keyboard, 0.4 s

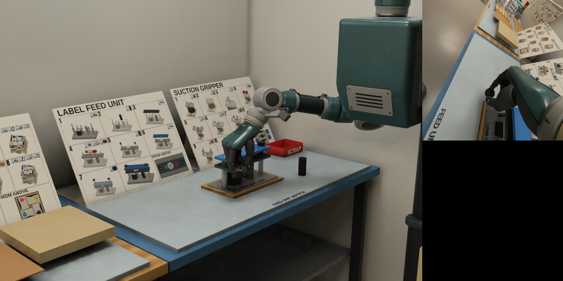R 78 494 1503, 0 100 1, -85 0 -53, 9, tips 14 30 124, 15 63 126, 7 45 62, -10 43 56, -22 41 51. Base. Camera 597, 0 26 97, 100 0 0

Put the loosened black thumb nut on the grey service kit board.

> d8 f45 s18 e15 x9
